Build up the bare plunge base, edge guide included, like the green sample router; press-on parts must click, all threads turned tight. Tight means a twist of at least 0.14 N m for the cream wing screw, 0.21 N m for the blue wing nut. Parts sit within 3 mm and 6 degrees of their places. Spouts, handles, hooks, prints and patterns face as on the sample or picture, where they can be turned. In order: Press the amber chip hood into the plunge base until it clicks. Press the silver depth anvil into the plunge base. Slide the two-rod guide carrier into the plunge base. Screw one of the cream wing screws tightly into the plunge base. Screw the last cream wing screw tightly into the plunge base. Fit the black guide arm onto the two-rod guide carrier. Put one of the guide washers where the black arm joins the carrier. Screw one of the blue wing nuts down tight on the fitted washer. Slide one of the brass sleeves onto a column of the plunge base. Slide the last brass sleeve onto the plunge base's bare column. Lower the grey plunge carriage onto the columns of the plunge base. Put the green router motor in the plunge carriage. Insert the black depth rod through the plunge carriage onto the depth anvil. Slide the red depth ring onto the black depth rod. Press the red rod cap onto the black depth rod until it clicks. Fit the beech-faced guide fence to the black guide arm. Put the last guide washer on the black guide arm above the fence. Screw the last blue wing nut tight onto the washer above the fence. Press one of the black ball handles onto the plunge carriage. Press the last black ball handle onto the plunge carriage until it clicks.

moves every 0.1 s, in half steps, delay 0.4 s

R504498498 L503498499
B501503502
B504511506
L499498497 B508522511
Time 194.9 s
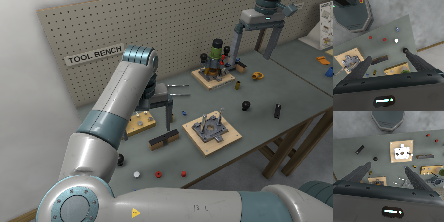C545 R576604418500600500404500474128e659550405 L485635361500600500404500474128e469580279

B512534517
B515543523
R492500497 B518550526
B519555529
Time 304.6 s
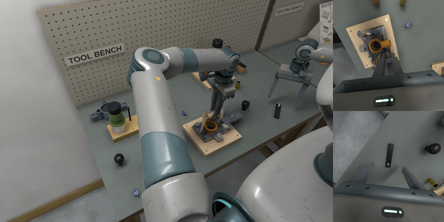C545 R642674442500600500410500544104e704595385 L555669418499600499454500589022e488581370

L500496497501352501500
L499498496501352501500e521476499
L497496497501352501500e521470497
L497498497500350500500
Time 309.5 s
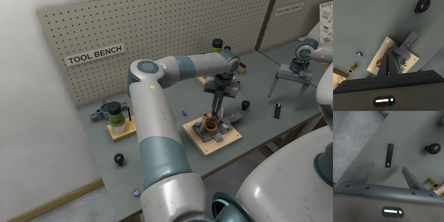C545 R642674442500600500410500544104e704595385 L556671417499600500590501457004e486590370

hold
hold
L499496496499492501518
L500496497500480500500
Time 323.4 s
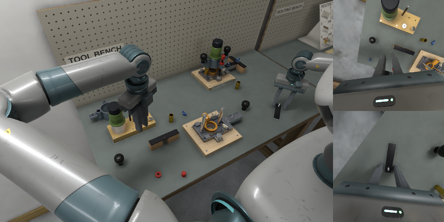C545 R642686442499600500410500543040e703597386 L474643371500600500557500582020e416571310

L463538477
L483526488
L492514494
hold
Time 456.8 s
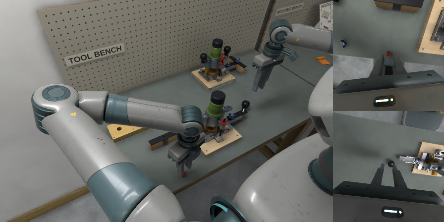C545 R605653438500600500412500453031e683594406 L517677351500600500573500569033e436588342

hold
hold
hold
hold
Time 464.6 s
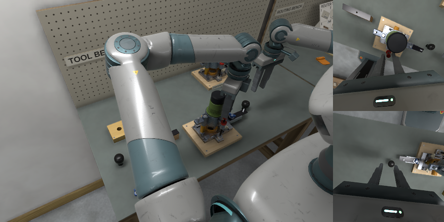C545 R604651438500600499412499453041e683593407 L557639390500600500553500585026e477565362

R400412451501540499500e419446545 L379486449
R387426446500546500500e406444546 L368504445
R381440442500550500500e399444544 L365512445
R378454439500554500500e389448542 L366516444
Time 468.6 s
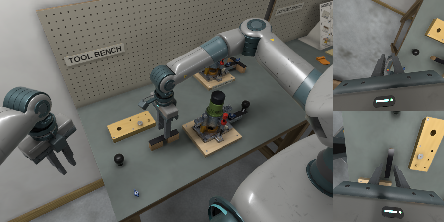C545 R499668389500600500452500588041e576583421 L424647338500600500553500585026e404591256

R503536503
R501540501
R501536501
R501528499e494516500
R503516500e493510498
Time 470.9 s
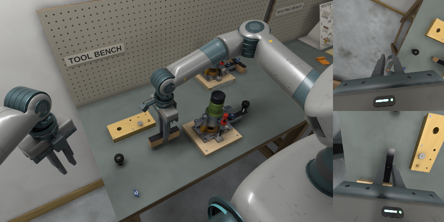C545 R499667389500600500453500589024e577581421 L424647338500600500553500585026e404591256

R552358518500524500500e558416489
R560362521500528500500e567420490
R571368524500534500500e577428492
R581376529500538500500e587434491
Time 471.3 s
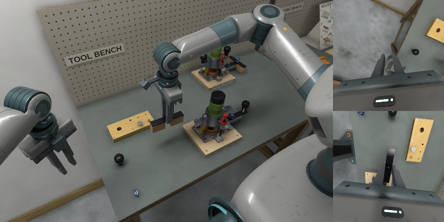C545 R503644391500600500460500592024e583568420 L424647338500600500553500585026e404591256

R595388535500544500500e597442490
R605398537500550500500e607448488
R616412540500554500500e615458489
R624428543500558497500e619468488
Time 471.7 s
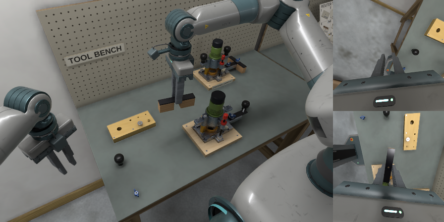C545 R514623395500600500477500597024e596555419 L424647338500600500553500585026e404591256

R630448546499562499500e626482486
R635466549500566497500
R637486551500568500500
R638506549501566499500
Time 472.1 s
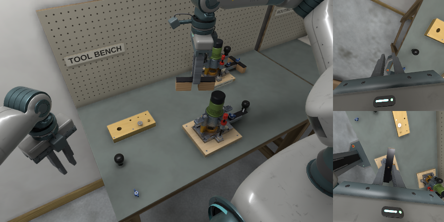C545 R529609401499600500502500600024e610549417 L424647338500600500553500585026e404591256

R635528549500564500500
R630548546500562500500e622544485
R621568543499558499500
R612584538500554497500
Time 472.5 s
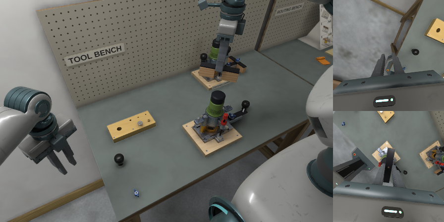C545 R550604409500600500538501592024e632547415 L424647338500600500553500585026e404591256

R599600534500548497500
R588612530501542499500
R574622524500536500500e570574490
R562630519500530500500e555570492
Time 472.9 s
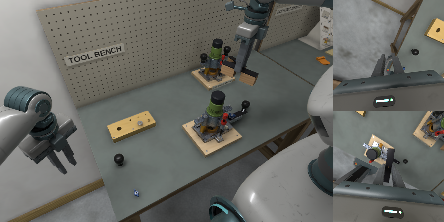C545 R573615417500600499570501571024e658556412 L425647338500600500553500585026e404591256

R549634515500522500500e540564496
R536634510500516500500
R525624504500510500500
R517608501500508500500
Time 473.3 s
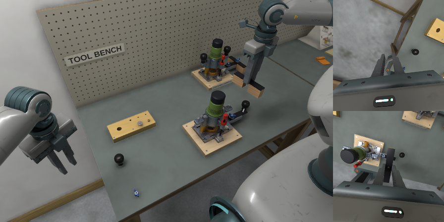C545 R585632422500600499583500556024e668566411 L425647338500600500553500585026e404591256

R510584499
R504562499
R501536499
hold
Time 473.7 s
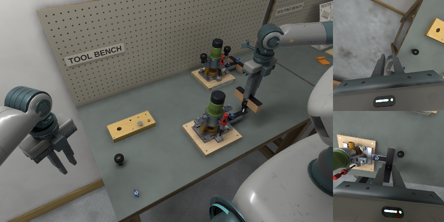C545 R591656424500600499588500547024e674578411 L425647338500600500553500585026e404591256

hold
hold
hold
hold
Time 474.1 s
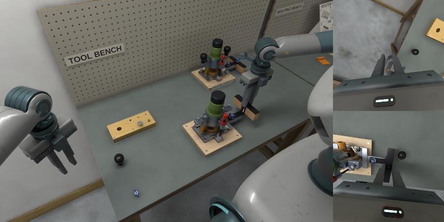C545 R591664424500600499589500546024e674582411 L425647338500600500553500585026e404591256

hold
R500496497
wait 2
R499498499
R499504501
R499508501503498500500
R499510501
R500510500
R501510499
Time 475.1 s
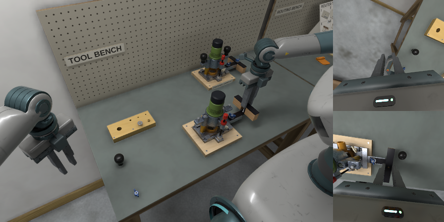C545 R591664424500600499589500546024e674582412 L425647338500600500553500585026e404591256

R501510499
R501510499
R501510499
R500510497e493498504
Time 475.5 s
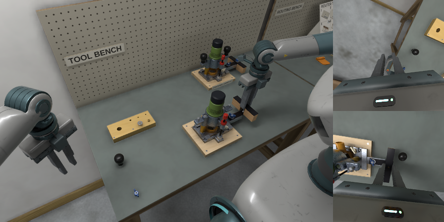C545 R591666424500600500588500547024e673583412 L425647338500600500553500585026e404591256

R500510497
R500510497
R501510499
R501510499
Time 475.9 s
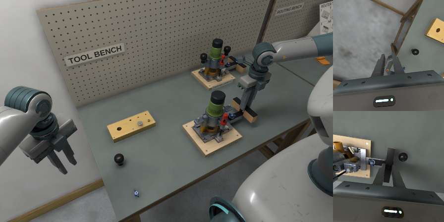C545 R591669424500600500588500547024e673584412 L425647338500600500553500585026e404591256

R501510499
hold
R501496499
hold
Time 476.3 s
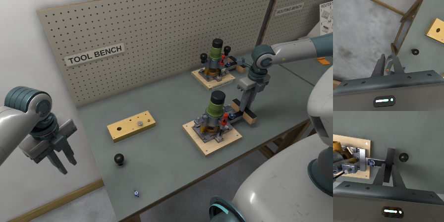C545 R591671424500600500588500547024e673584413 L425647338500600500553500585026e404591256

hold
hold
hold
hold
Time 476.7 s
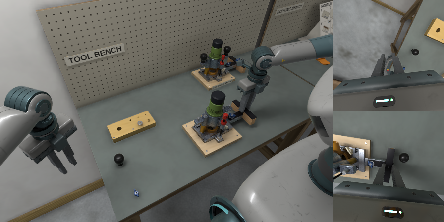C545 R591672424500600500588500547024e673585413 L425647338500600500553500585026e404591256

hold
R500496497
R501494499499502501500
hold
R501498499
R500504497
R500506497
hold
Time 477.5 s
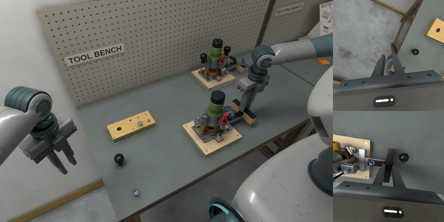C545 R591671425500600500589500547024e673584413 L425647338500600500553500585026e404591256

R501502499
hold
hold
R501496499
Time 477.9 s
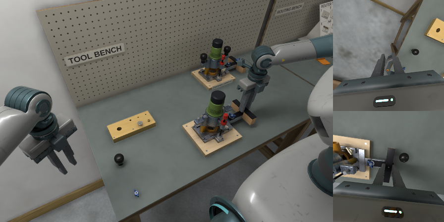C545 R591672424500600500589501546024e673585413 L425647338500600500553500585026e404591256

hold
R501500499
R501510499
R501518499
R501520499
R500516497
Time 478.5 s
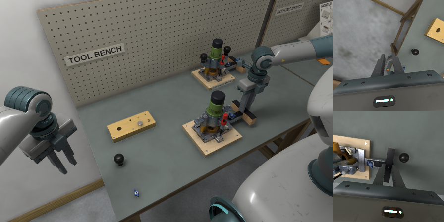C545 R591672424499600500589501546024e673585413 L425647338500600500553500585026e404591256

hold
hold
hold
R503502497499500499510
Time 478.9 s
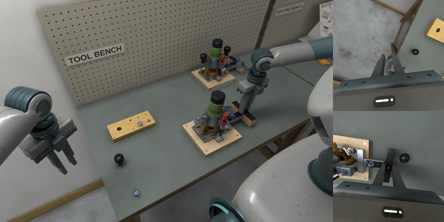C545 R591675425499600500589501546024e673586413 L425647338500600500553500585026e404591256

R503502497499500499509
hold
hold
R500494497
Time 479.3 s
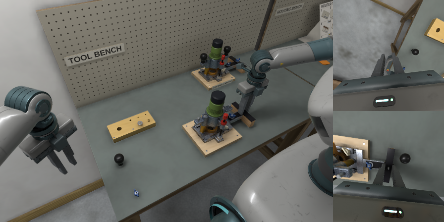C545 R591676424499600500589501546024e673587413 L425647338500600500553500585026e404591256

R500478497
R501452499
R501418499
R501392499e508456488
R500372497e506446486
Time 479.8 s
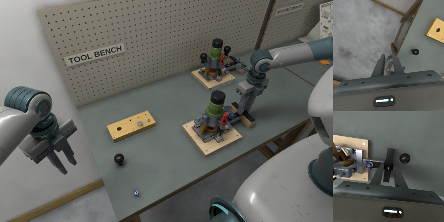C545 R591676424500600499589500546033e672586413 L425647338500600500553500585026e404591256

R490364495500498500500e492440491
R470366495e473434500
R447374492500496500500
R420388490500494500500
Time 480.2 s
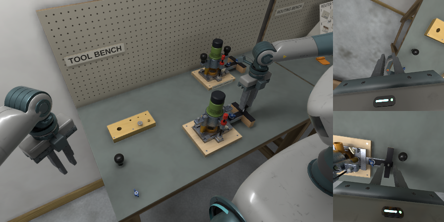C545 R591665424500600499589500546033e674583412 L425647338500600500553500585026e404591256

R399406485500492500500
R383424483500490500500
R373440481500490500500
R368452481500490500500e363446529
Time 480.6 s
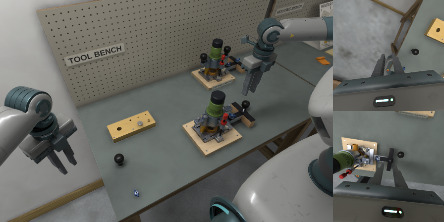C545 R587644424499600500588501547033e671573411 L425647338500600500553500585026e404591256

R362464481500490500500e360452523
R359474480501490501500e356462519
R359484480501490501500e358474514
R359494480501490501500e357484510
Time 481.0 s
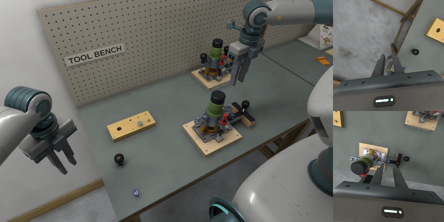C545 R569630422500600500586500552033e654562416 L425647338500600500553500585026e404591256

R361500482500488503500e358492506
R361508482500488503500
R361516482500490503500
R362526481501490501500
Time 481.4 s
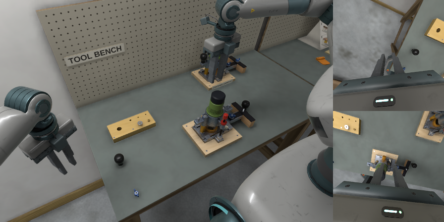C545 R543625419501600500582500557033e625554420 L424647338500600500553500585026e404591256

R365534481501490501500
R368542481501490501500
R370552484501490501500
R376562484501490501500
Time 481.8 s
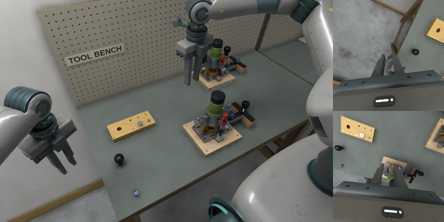C545 R523626416500600499579500561033e608554420 L424647338500600500553500585026e404591256

R383574486500490503500
R393586487501492504500
R406598489503494503500
R420610490501494501500e412576473
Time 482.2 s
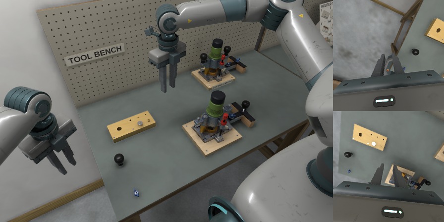C545 R500633413501600499575500566033e585559417 L424647338500600500553500585026e404591256

R438614492e429574476
R458608496501496501500
R476594498
R489572500
